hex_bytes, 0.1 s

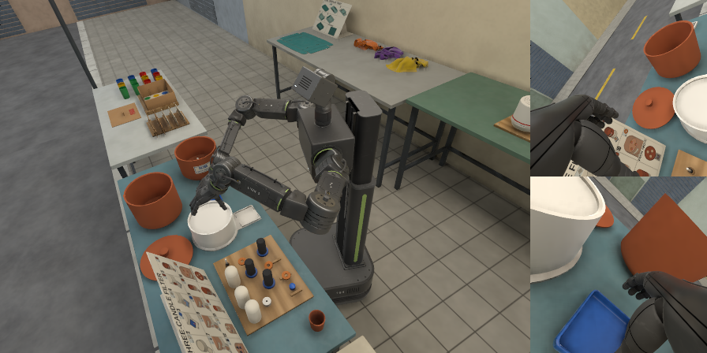R -395 1084 1123, 0 100 0, -91 0 -40, 81, tips 13 -19 98, 18 98 99, 3 99 100, -11 99 97, -24 96 80. L -272 765 722, 0 100 0, 100 0 -5, 81, tips 13 10 103, 18 -89 104, 3 -90 105, -11 -90 102, -24 -88 86. Base. Camera 1858, -7 66 75, 99 11 0

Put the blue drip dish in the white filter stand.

80380686B8027FF80D000800800800800800800800800800800800800800800800800800800800800800000800800800800800800800800800800800800800800800800800800
